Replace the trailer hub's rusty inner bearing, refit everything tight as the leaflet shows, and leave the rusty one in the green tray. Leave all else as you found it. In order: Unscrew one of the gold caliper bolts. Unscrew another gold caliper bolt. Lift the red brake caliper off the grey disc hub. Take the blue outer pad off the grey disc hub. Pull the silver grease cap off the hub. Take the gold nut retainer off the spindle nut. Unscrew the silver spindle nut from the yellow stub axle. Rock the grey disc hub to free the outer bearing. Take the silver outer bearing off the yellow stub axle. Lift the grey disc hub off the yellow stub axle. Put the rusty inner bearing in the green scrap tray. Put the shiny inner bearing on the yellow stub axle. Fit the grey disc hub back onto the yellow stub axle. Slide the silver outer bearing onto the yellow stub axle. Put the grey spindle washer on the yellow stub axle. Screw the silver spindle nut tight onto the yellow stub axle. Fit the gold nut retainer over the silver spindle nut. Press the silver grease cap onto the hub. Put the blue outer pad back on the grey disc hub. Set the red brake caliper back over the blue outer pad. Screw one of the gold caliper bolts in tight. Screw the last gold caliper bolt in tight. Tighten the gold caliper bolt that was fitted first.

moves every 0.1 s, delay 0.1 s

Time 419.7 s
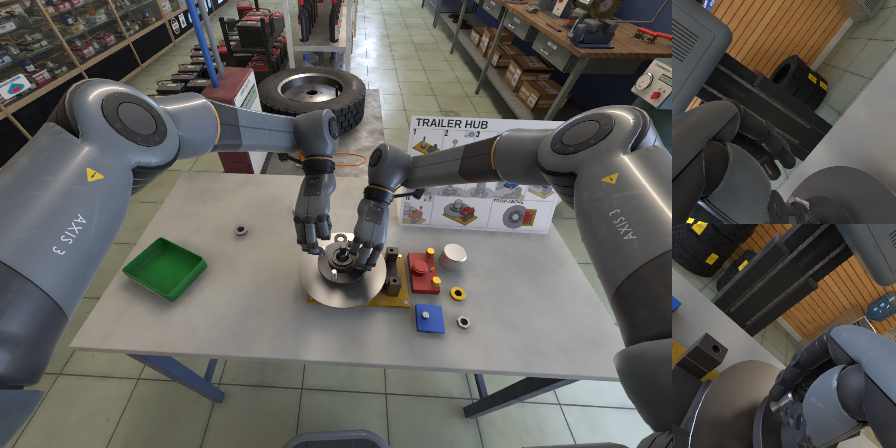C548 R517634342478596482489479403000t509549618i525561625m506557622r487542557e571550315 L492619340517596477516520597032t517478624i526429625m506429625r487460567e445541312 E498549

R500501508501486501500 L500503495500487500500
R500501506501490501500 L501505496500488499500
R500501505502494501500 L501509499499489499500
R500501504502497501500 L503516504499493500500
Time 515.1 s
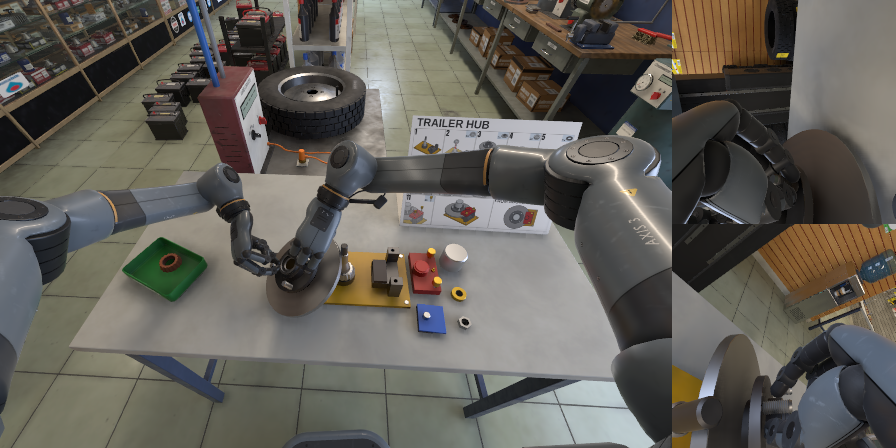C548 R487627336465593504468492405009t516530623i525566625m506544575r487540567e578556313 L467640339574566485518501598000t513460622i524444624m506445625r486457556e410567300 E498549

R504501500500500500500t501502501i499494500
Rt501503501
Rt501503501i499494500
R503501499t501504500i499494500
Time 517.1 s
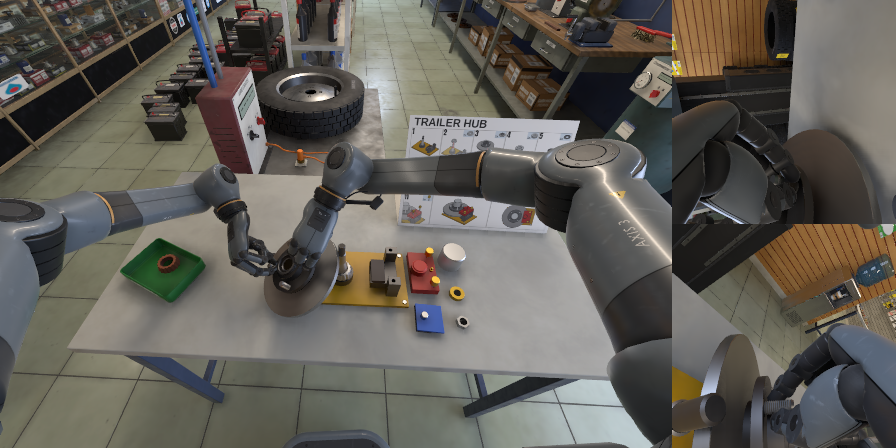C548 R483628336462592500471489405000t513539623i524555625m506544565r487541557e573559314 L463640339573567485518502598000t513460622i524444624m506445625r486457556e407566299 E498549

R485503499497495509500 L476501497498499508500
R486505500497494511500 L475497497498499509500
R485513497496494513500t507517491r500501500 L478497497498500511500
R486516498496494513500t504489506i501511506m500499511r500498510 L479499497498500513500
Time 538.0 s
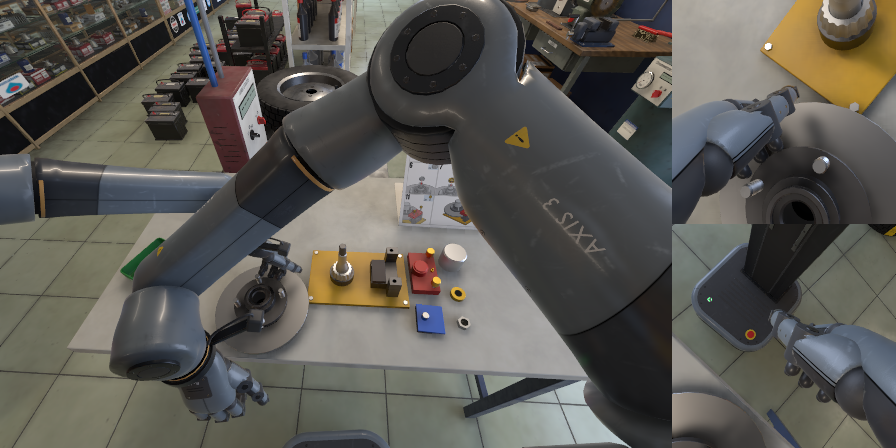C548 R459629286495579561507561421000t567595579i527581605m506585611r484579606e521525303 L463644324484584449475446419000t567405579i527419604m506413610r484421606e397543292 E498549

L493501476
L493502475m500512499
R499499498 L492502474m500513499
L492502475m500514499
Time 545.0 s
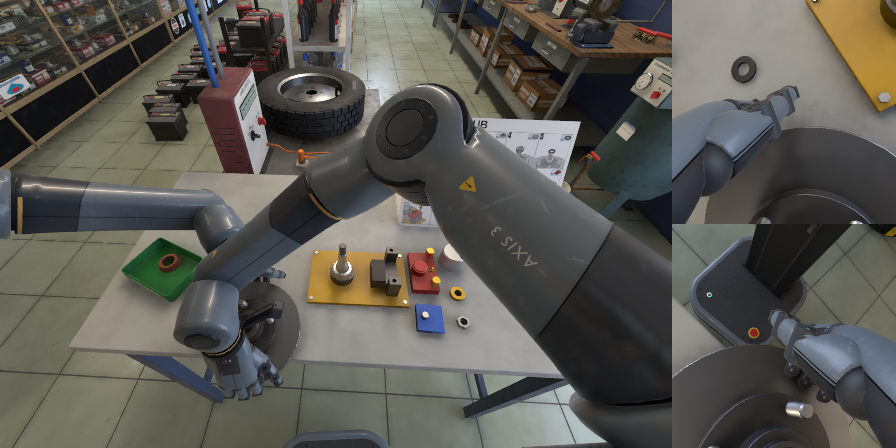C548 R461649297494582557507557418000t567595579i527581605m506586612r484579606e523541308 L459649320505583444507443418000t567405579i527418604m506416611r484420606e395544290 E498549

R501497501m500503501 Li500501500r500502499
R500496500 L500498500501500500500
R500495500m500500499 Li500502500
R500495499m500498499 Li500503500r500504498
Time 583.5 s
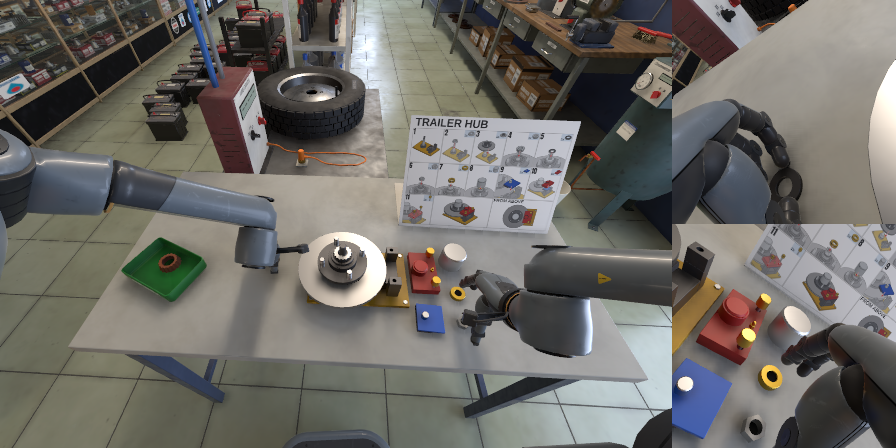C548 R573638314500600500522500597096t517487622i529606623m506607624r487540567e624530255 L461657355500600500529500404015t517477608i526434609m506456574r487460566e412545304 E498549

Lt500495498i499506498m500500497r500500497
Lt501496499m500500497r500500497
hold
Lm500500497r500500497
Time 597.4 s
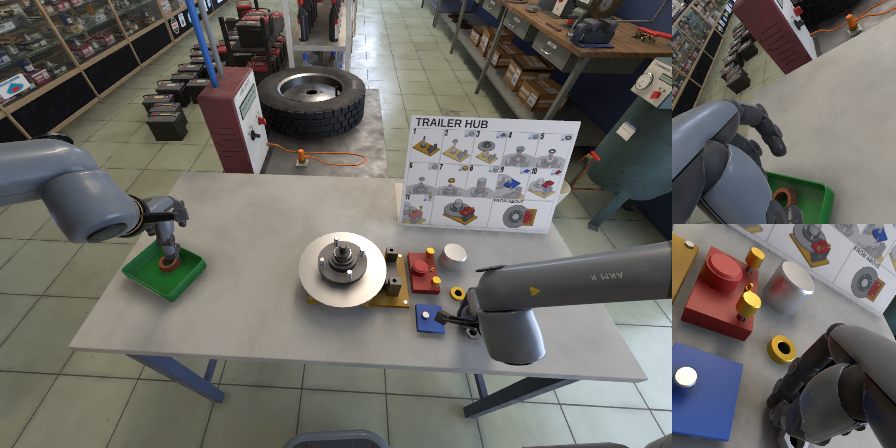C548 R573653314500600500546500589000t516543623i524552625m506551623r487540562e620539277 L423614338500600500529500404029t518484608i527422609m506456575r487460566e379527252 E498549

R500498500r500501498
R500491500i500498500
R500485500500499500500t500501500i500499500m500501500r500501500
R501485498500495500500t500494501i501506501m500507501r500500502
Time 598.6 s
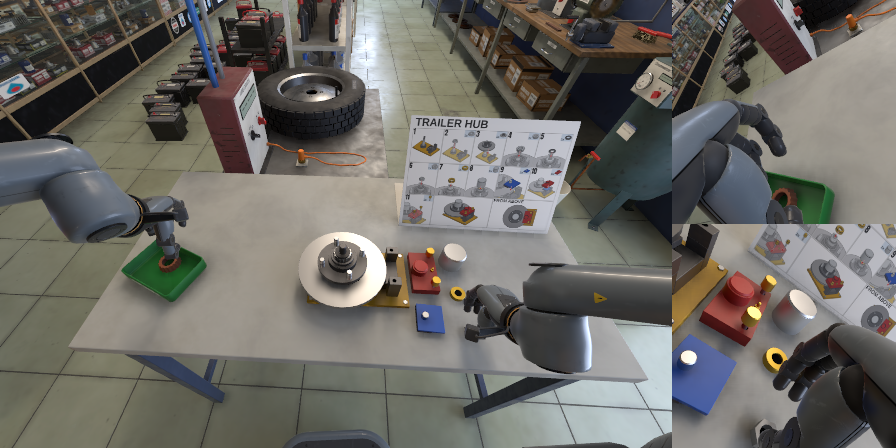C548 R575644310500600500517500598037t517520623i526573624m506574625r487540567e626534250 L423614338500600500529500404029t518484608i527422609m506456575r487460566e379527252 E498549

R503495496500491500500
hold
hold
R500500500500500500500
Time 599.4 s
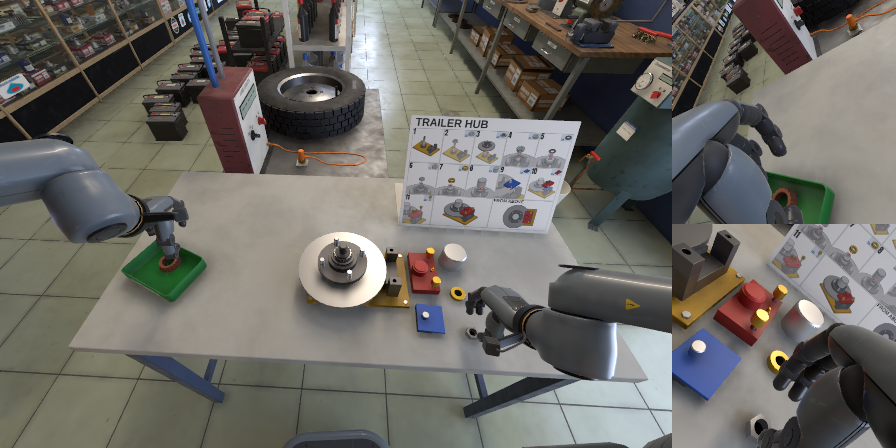C548 R576644309500600500507500600037t517520623i526573624m506574625r487540567e626533246 L423614338500600500529500404029t518484608i527422609m506456575r487460566e379527252 E498549

R502515499
R502511499e501507508
R501509499e502510503
R500511498499500499500e504512502
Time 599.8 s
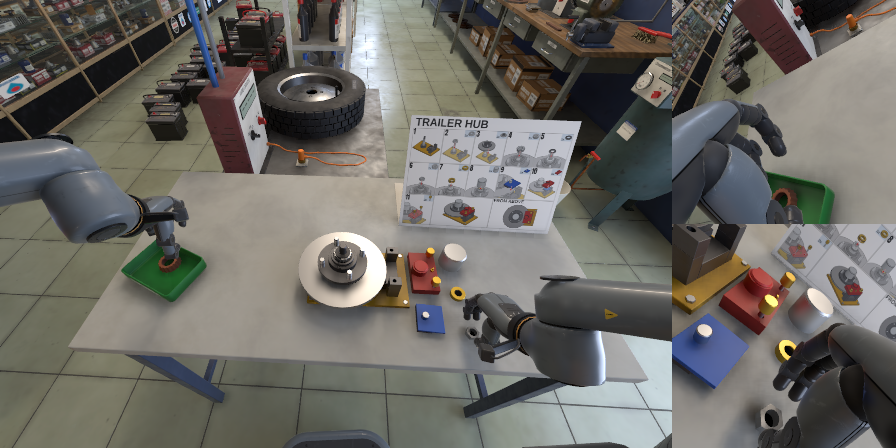C548 R576650308500600500507500600037t517520623i526573624m506574625r487540567e627536251 L423614338500600500529500404029t518484608i527422609m506456575r487460566e379527251 E498549

R500512499e504515500
R500509500e503512498
R500504500
R501501500501500500500
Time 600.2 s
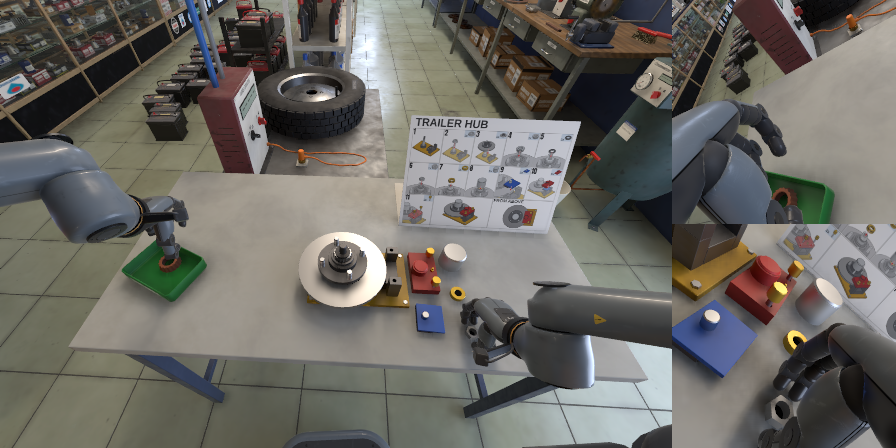C548 R576654308500600499508501600037t517520623i526573624m506574624r487540567e628540251 L423614338500600500529500404029t518484608i527422609m506456575r487460566e379527252 E498549

hold
R500500499
hold
R499500500
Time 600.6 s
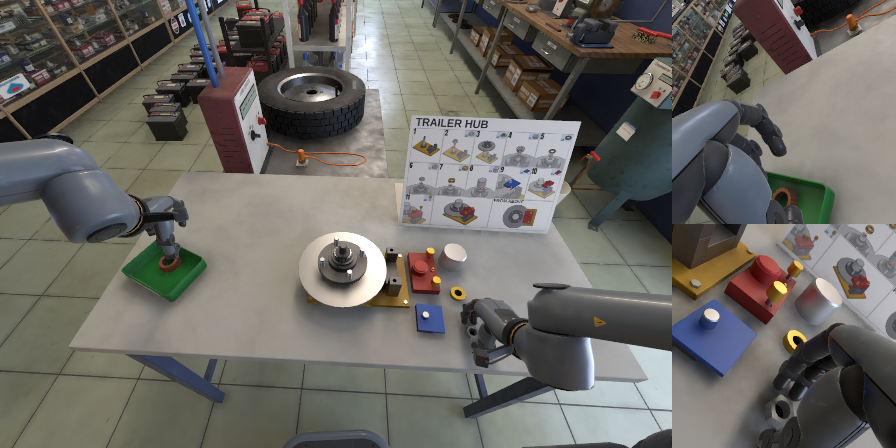C548 R576654308500600500508500600037t517520623i526573624m506574624r487540567e628540251 L423614338500600500529500404029t518484608i527422609m506456575r487460566e379527252 E498549

Rt500503500i500499500m500497500
R499500500t500505500i500496500m500495500
Rm500495500
Rt500504500i500496500m500495500
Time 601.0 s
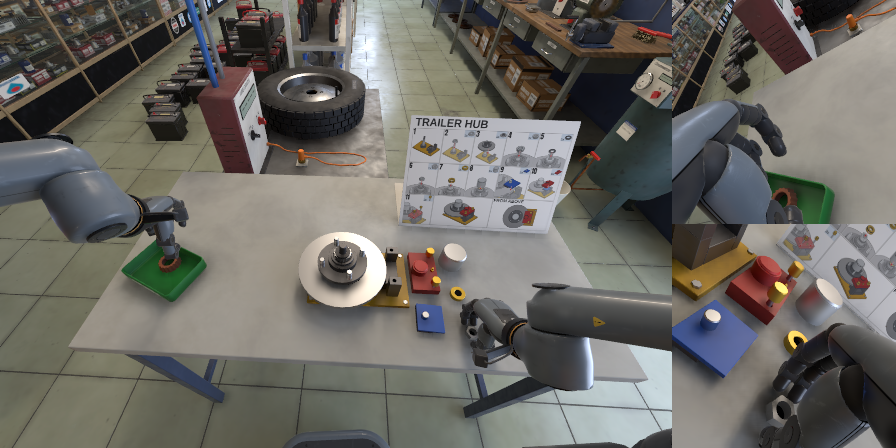C548 R576654308500600500508500600029t517524623i526570624m506570624r487540567e628541251 L423614338500600500529500404029t518484608i527422609m506456575r487460566e379527252 E498549

Rt500503500i500497500m500495500
Rt500503500i500497500m500495500
Rt500503500i500497500m500495500
Rt500503500i500497500m500498500
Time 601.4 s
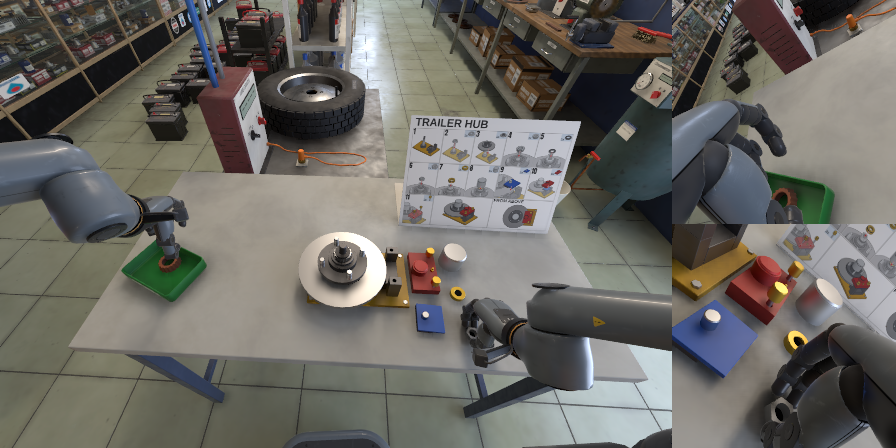C548 R576654308500600500508500600022t517527623i525566624m506565625r487540567e628541251 L423614338500600500529500404029t518484608i527422609m506456575r487460566e379527252 E498549

Rt500498500i500497500m500501500
Ri500497501
Ri500496501
Ri500495500
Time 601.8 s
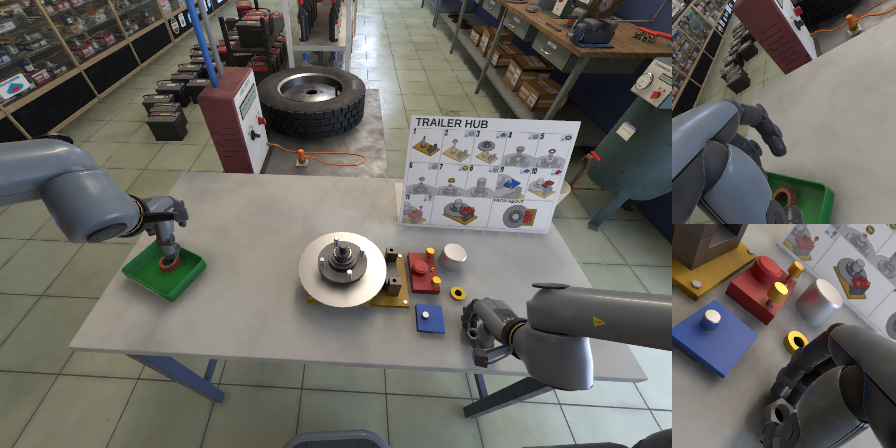C548 R576654308500600500508500600023t517525623i525563625m506565625r487540567e628541251 L423614338500600500529500404029t518484608i527422609m506456575r487460566e379527252 E498549

Ri499493499
R500501500i499493499
Ri499494500
Ri500495500
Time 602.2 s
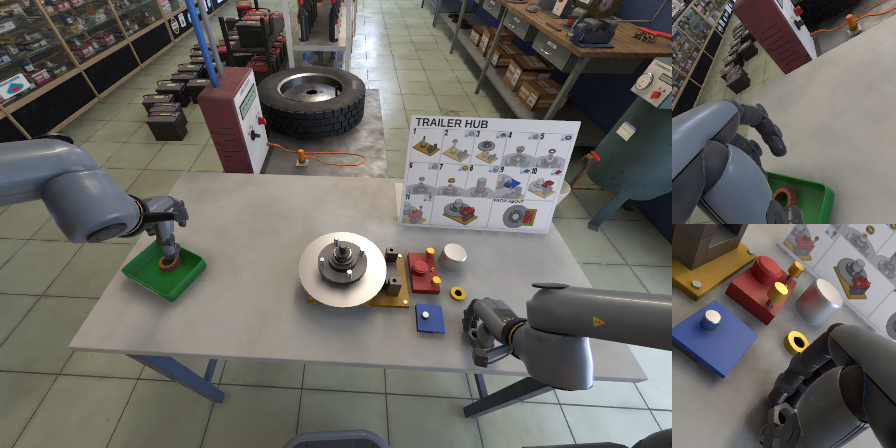C548 R576654308500600500508500600019t517525623i524555625m506565625r487540567e628541251 L423614338500600500529500404029t518484608i527422609m506456575r487460566e379527252 E498549

Rt500503500i500499500m500499500
Rt500508499i500498499m500496499r500500498
Rt500510498i500497498m500495498r500500497
Rr500500497
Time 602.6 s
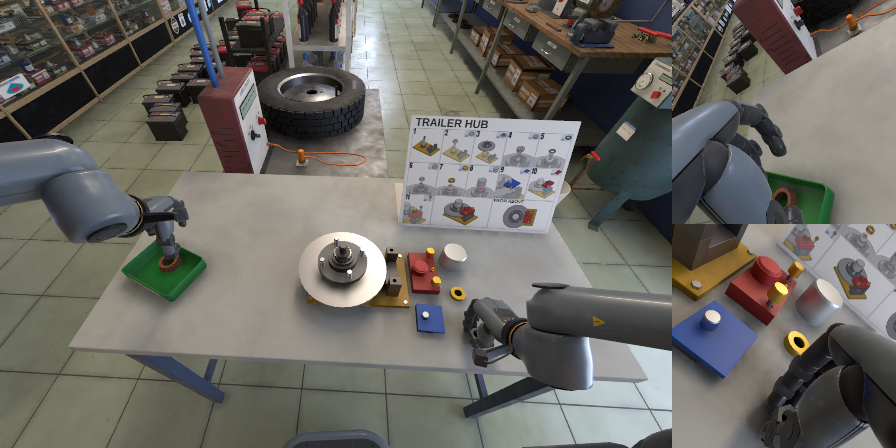C548 R576654308500600500508500600013t517528623i524553624m506564624r487540565e628541251 L423614338500600500529500404029t518484608i527422609m506456575r487460566e379527252 E498549

Ri500497499m500495499r500500497
Rt501507499r500500497
Rr500500497
Rr500500497
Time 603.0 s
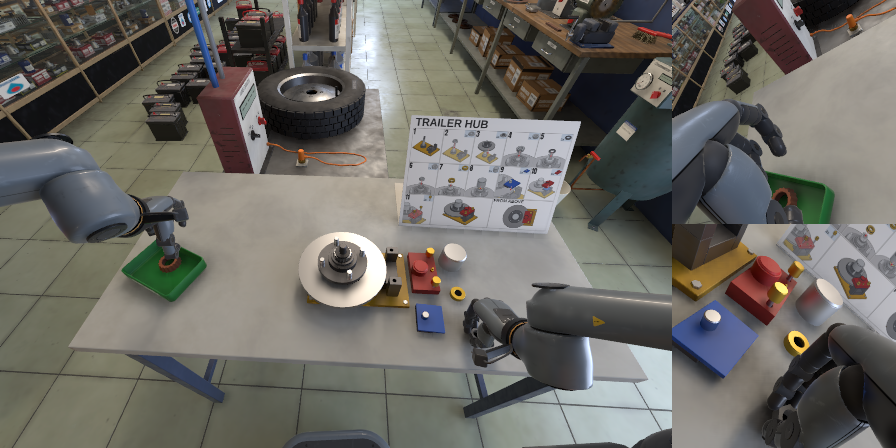C548 R576654308500600500508500600013t517529623i524552624m506563625r487541561e628541251 L423614338500600500529500404029t518484608i527422609m506456575r487460566e379527252 E498549

hold
Rt501509498i500497499m500494498r500501497
Rt501514496i500494498m500492497
Rt501515495m500491496
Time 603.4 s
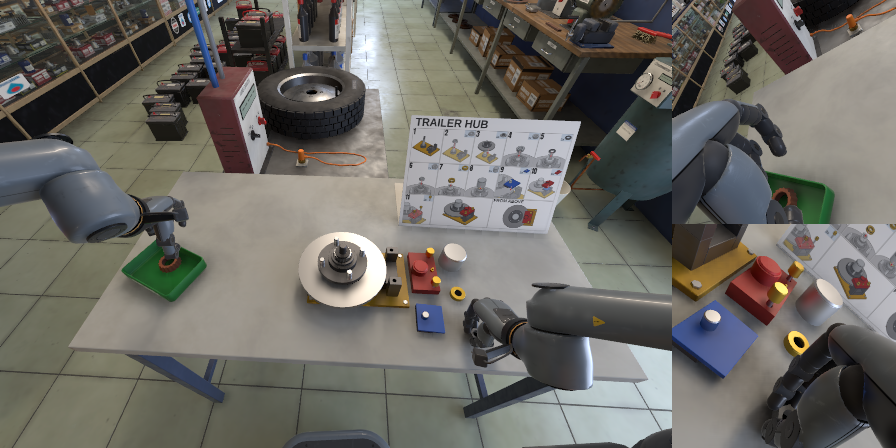C548 R576654308500600500508500600012t517529623i524552624m506563625r487541558e628541251 L423614338500600500529500404029t518484608i527422609m506456575r487460566e379527252 E498549

Rt501516495i499493497m500490496r500501499
hold
Ri500494498r500501499
hold
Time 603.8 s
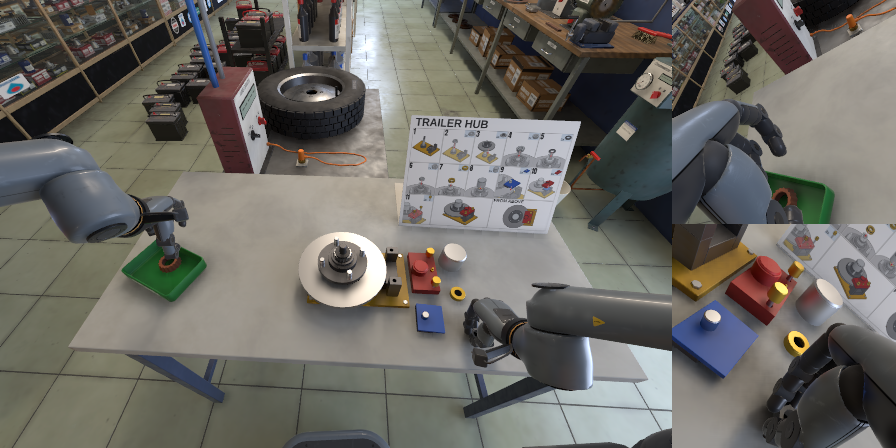C548 R576654308500600500508500600009t517530623i524549623m506564625r486542557e628541251 L423614338500600500529500404029t518484608i527422609m506456575r487460566e379527252 E498549

Ri500498500m500489496
hold
hold
R501501501
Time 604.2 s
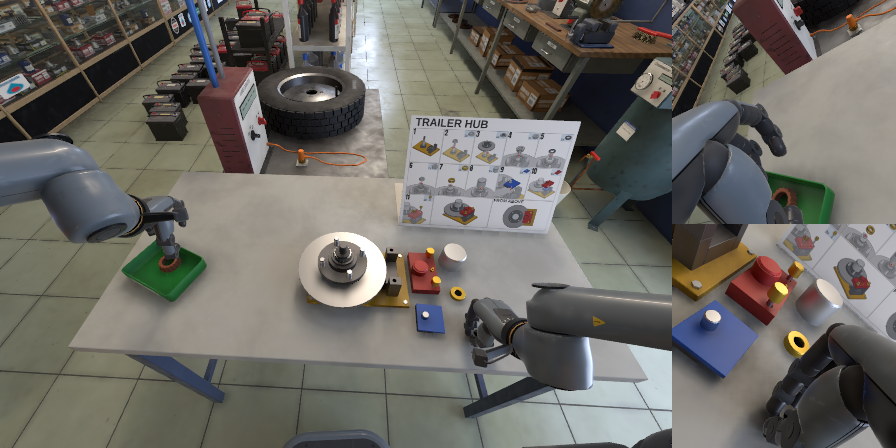C548 R576654309500600500508500600008t517531623i523547623m506564625r486543557e628541251 L423614338500600500529500404029t518484608i527422609m506456575r487460566e379527252 E498549

hold
Rt501516496m500487495
R500501500t502518494i500499499m500486494
Rt502521493i500498498m500485493
Rt501510497i500499499m500492497
Rt500499500i500500501m500499500
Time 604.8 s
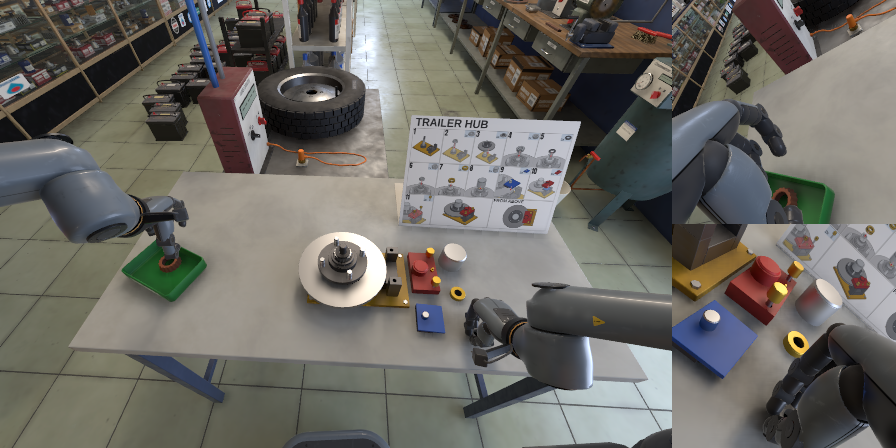C548 R576654309500600500508500600007t517531623i523546622m506564625r486543557e628541251 L423614338500600500529500404029t518484608i527422609m506456575r487460566e379527252 E498549

Rt500498500i500502501m500501500
Rt500498500i500504501m500501500
Rt500498500i500505501m500502500
Rt500497500i501506501m500503500
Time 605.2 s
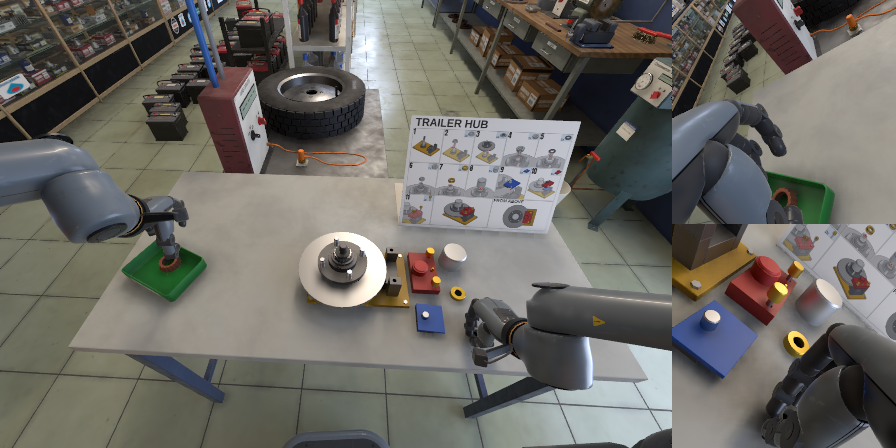C548 R576654308500600500508500600010t517529623i523546622m506566625r486543557e628541251 L423614338500600500529500404029t518484608i527422609m506456575r487460566e379527252 E498549

Rt500492500i502520502m500509500r500499504
Rt500490500i503529502m500513500r500499505
Ri502520502m500513500r500499505
Rm500510500r500499505
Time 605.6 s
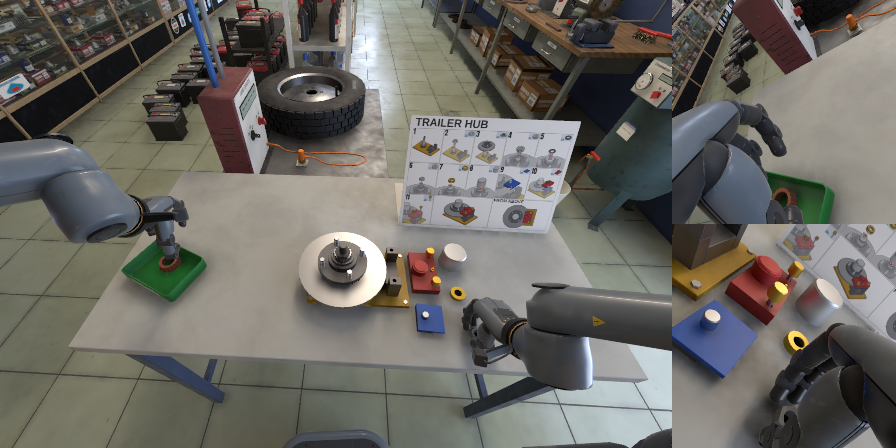C548 R576654308500600500508500600036t517520623i526570624m506575624r487542561e628541251 L423614338500600500529500404029t518484608i527422609m506456575r487460566e379527252 E498549

Rt499500500m500506500r500499505
hold
Rm500497500
Ri500501500m500494500
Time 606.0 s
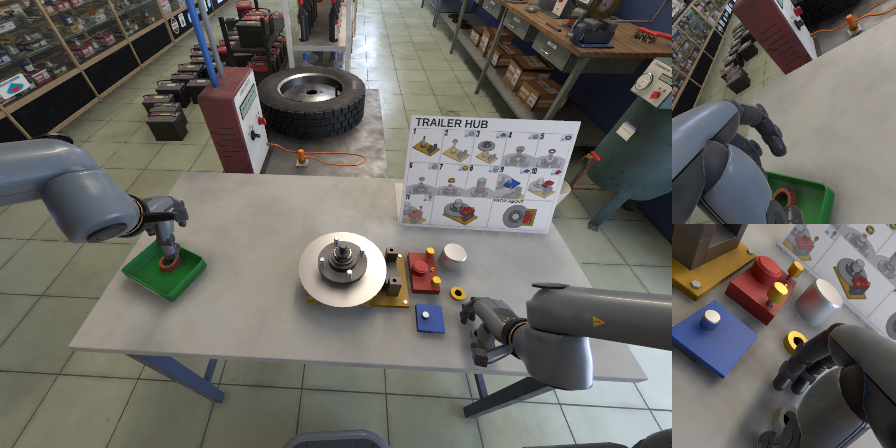C548 R576654309500600500508500600042t517519623i526573625m506582624r487541566e628541251 L423614338500600500529500404029t518484608i527422609m506456575r487460566e379527252 E498549

Rm500493500
Rm500495500
Ri500502500
R502501500
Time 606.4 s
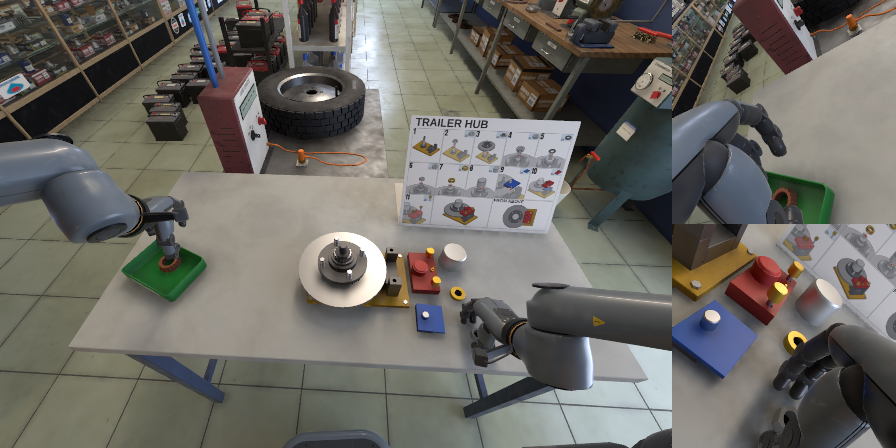C548 R576654308500600500508500600038t516519623i526573624m506575624r487541566e628541251 L423614338500600500529500404029t518484608i527422609m506456575r487460566e379527252 E498549

R505501499
R507500499
R507500499
R506500499i500500501
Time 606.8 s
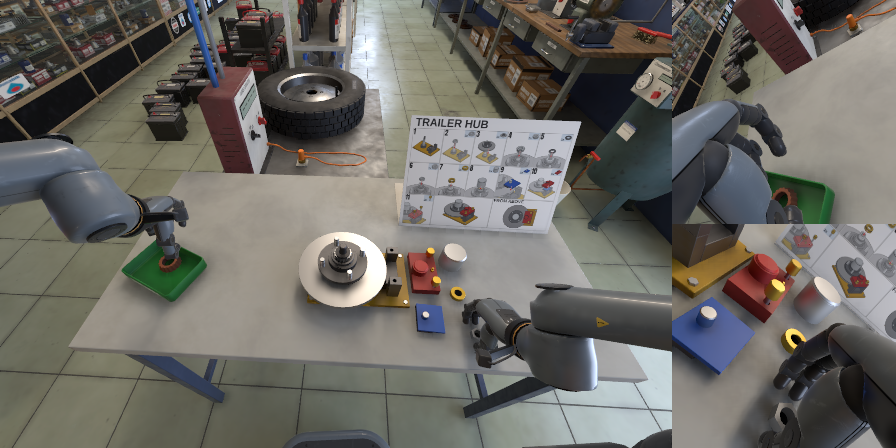C548 R578654308500600500508500600039t516519623i526575624m506574624r487541566e628539250 L423614338500600500529500404029t518484608i527422609m506456575r487460566e379527252 E498549

Rt500501500
hold
R500501500i500499500
hold
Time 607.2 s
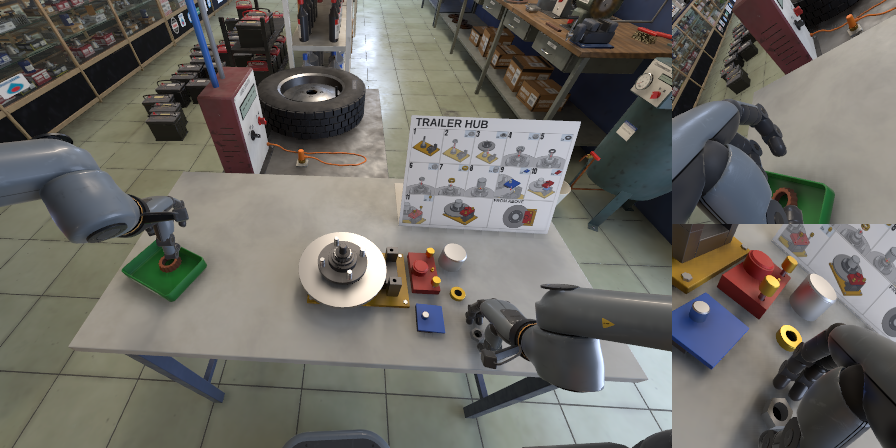C548 R579654308500600500508500600038t516520623i526575625m506574624r487541566e627539250 L423614338500600500529500404029t518484608i527422609m506456575r487460566e380527252 E498549

R500501500499505500500
R500501500499514500500
R500500500500520500500i500499499
R500500500500522499500e503517505
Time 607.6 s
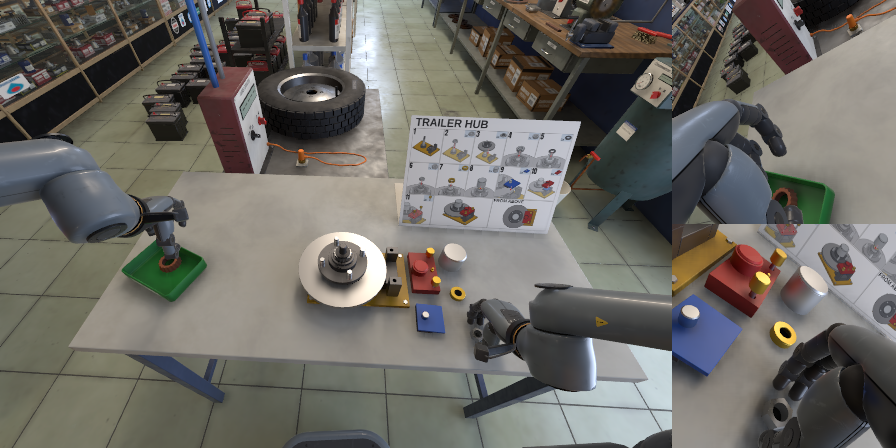C548 R579654308499600500525500597038t516520623i526573625m506574624r487541566e628541251 L423614338500600500529500404029t518484608i527422609m506456575r487460566e379527252 E498549

R500500500500522499500
R499499499500522500500
R499499500500516500500
hold
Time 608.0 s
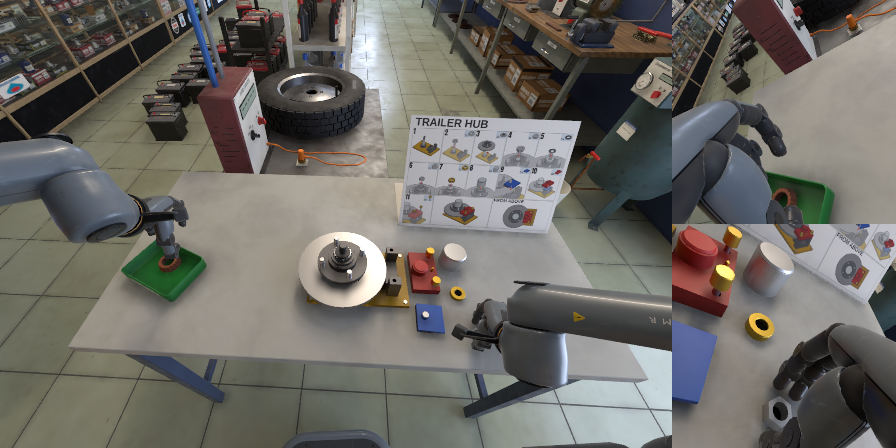C548 R579653308500600500553500585037t516520623i526573624m506574624r487541566e628549254 L423614338500600500529500404029t518484608i527422609m506456575r487460566e379527252 E498549

R500500500500502500500
hold
hold
Rt500504500i500497500m500496500
hold
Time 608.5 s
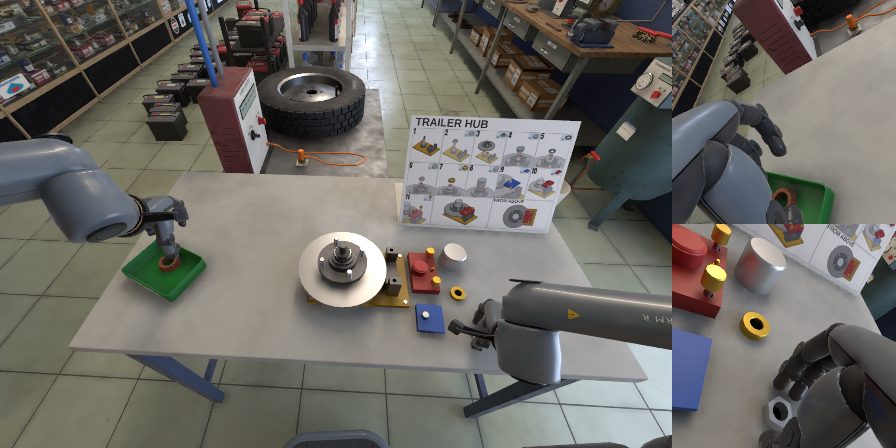C548 R579653308500600500555500584037t516520623i526573624m506574624r487541566e628549254 L423614338500600500529500404029t518484608i527422609m506456575r487460566e379527252 E498549

Ri500497500m500496500
Rt500503500i500497500m500496500
Rt500503500i500497500m500496500
Rt500503500i500497500m500496500
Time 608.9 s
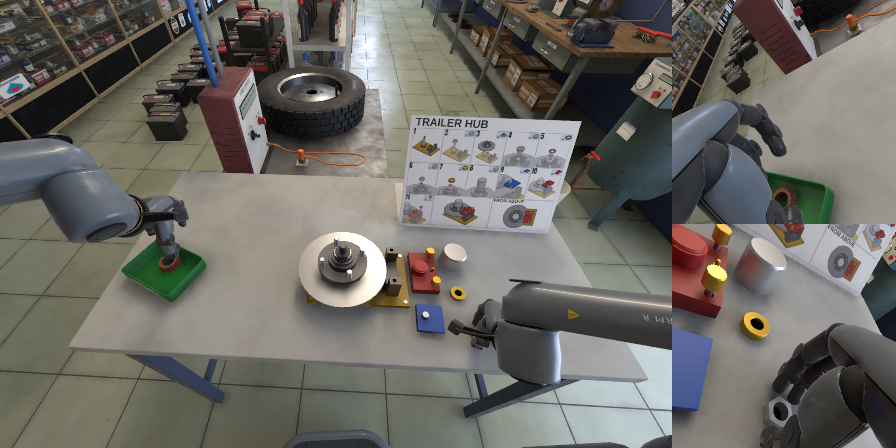C548 R579653308500600500555500584028t517524623i526569624m506568624r487541566e628549254 L423614338500600500529500404029t518484608i527422609m506456575r487460566e379527252 E498549

Rt500503500i500497500m500496500
Rt500503500i500497500m500496500
Rt500503500i500497500m500496500
Rt500499500i500497500m500501500
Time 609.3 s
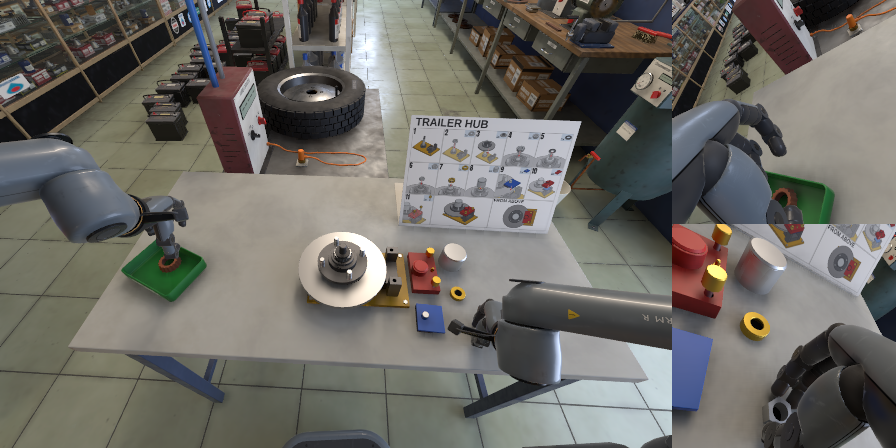C548 R579653308500600500555500584021t517527623i525565624m506564624r487541566e628549254 L423614338500600500529500404029t518484608i527422609m506456575r487460566e379527252 E498549

Rt501500500i500501500m500499500
Rt501505499i500500499m500498499
Rt501510498i500498500m500495499r500500497
Rt500509498i500497500m500496499
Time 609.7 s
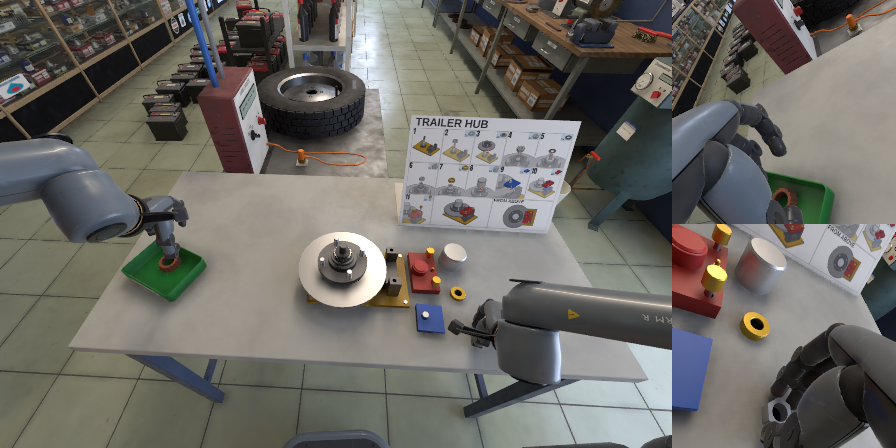C548 R579653308500600500555500584021t517527623i525565624m506564624r487541566e628549254 L423614338500600500529500404029t518484608i527422609m506456575r487460566e379527252 E498549

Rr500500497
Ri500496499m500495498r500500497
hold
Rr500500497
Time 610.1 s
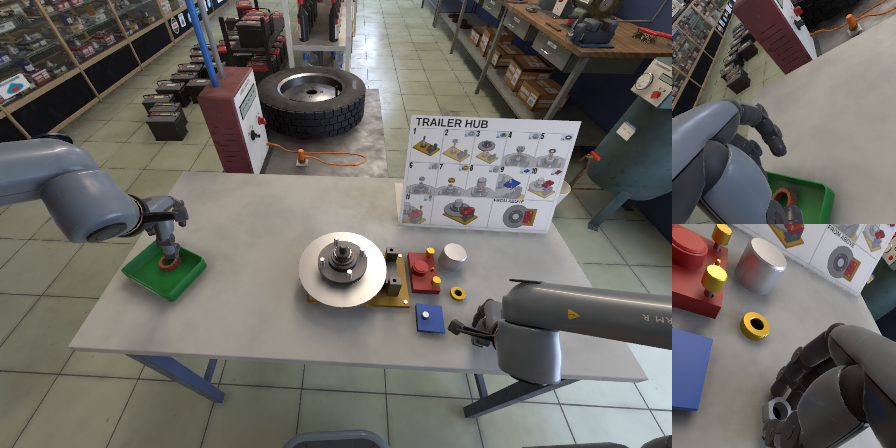C548 R579653308500600500555500584019t517528623i525565625m506564625r487541562e628549254 L423614338500600500529500404029t518484608i527422609m506456575r487460566e379527252 E498549

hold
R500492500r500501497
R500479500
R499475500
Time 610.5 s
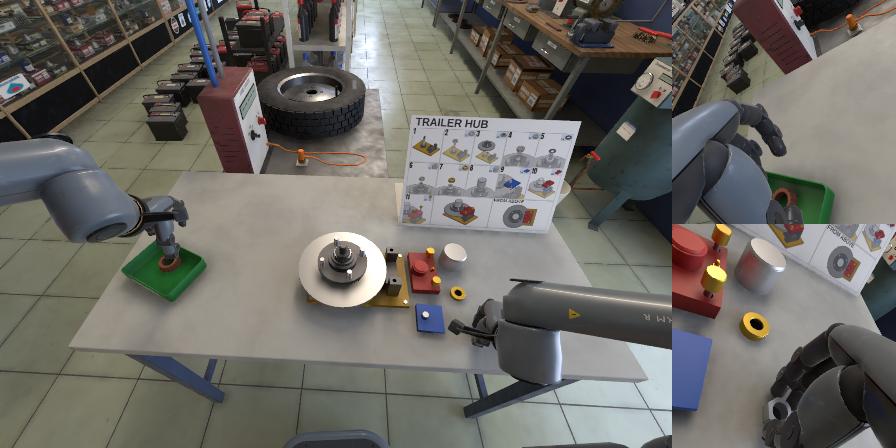C548 R579651308500600500555500584018t517529623i525564624m506562624r487541558e628545253 L423614338500600500529500404029t518484608i527422609m506456575r487460566e379527252 E498549

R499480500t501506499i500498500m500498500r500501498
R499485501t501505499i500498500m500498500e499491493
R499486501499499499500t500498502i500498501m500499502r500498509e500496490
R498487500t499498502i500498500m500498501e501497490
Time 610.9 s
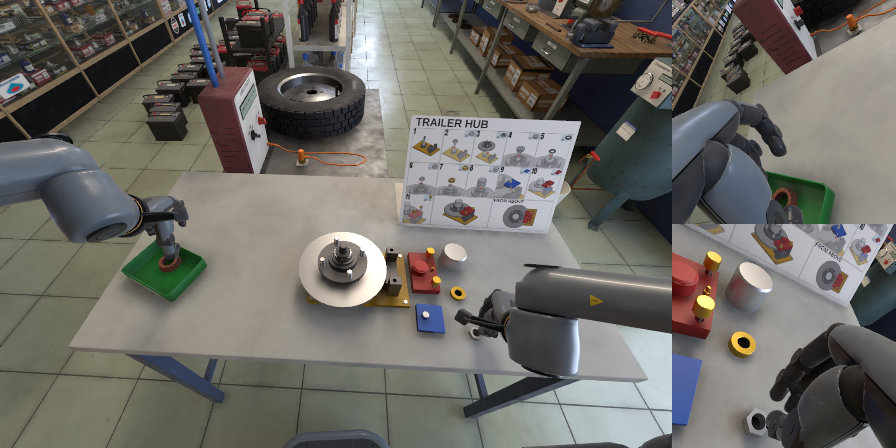C548 R579642308500600500555500584005t518538621i525560624m506558623r487542557e628540250 L423614338500600500529500404029t518484608i527422609m506456575r487460566e380527252 E498549

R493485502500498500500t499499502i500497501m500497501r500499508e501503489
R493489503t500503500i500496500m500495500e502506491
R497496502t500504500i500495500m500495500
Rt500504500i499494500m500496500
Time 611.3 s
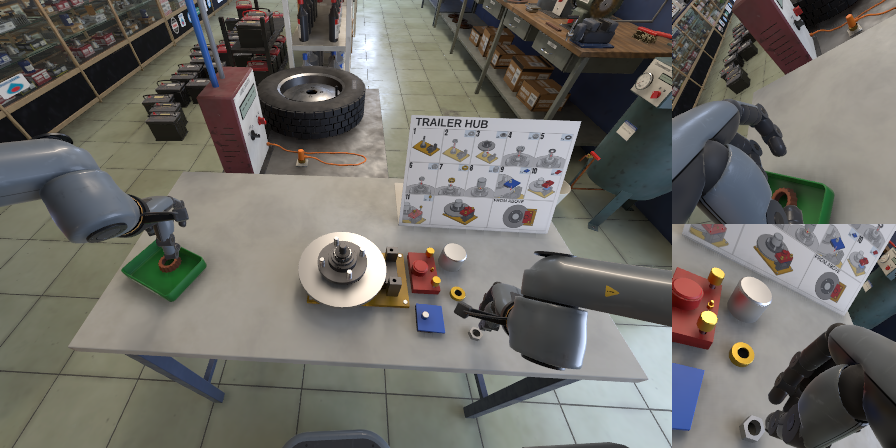C548 R577637308500600500553500585002t517537623i524557625m506554625r487540566e628542247 L423614338500600500529500404029t518484608i527422609m506456575r487460566e379527252 E498549

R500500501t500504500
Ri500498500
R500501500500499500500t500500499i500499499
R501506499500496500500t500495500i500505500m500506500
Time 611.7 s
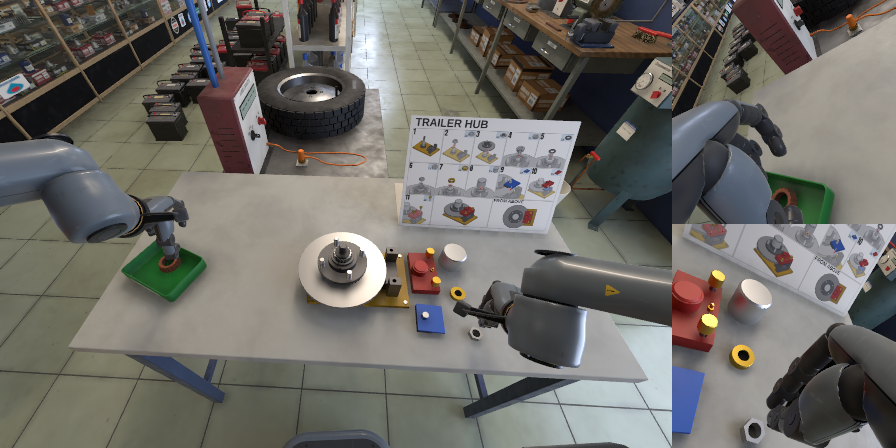C548 R576637309500600500553500585000t517540624i524553625m506551625r487540566e628542246 L423614338500600500529500404029t518484608i527422609m506456575r487460566e379527252 E498549

R502510499500493500500t500486501i501515501m500516501
R502512499500492500500t500481500i502520500m500521500
R502512499500492500500t500485500
R501512499500492501500
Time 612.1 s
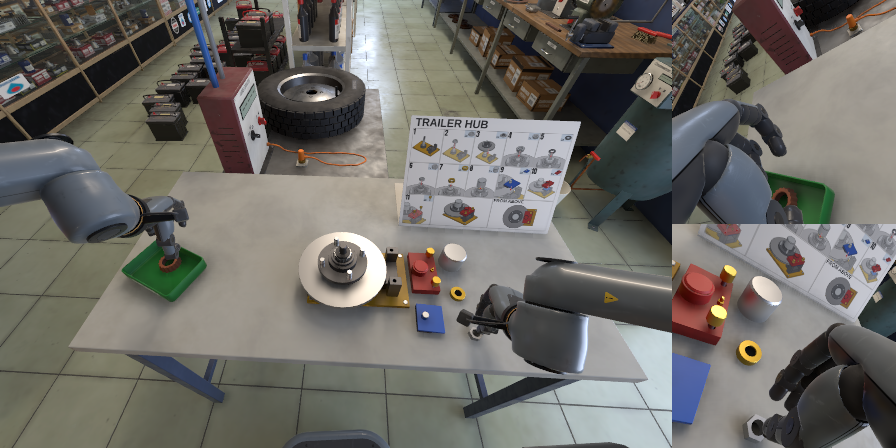C548 R577642308500600500544500590028t517525624i526569625m506569625r487540566e628542246 L423614338500600500529500404029t518484608i527422609m506456575r487460566e379527252 E498549

R501512498500493500500
R501512498500495500500
R501512500501496500500
R501512500
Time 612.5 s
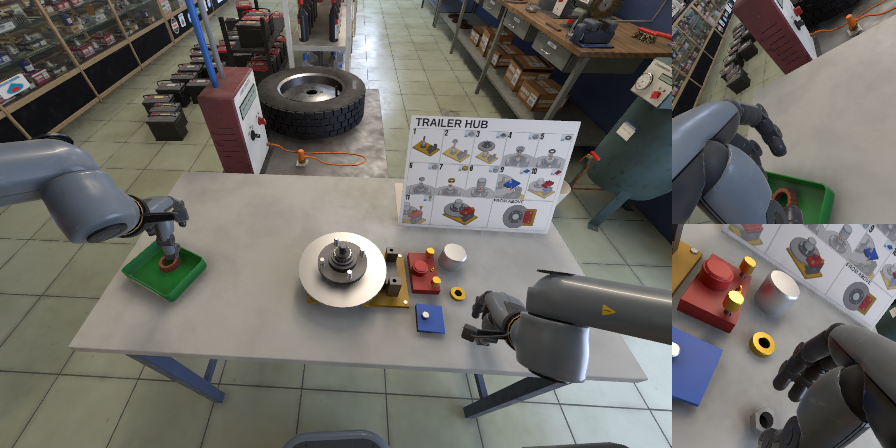C548 R578647308500600500535500594037t517520624i526574625m506573625r487540566e629545245 L423614338500600500529500404029t518484608i527422609m506456575r487460566e379527252 E498549

R500512500
R500512500
R500511500
R500506501
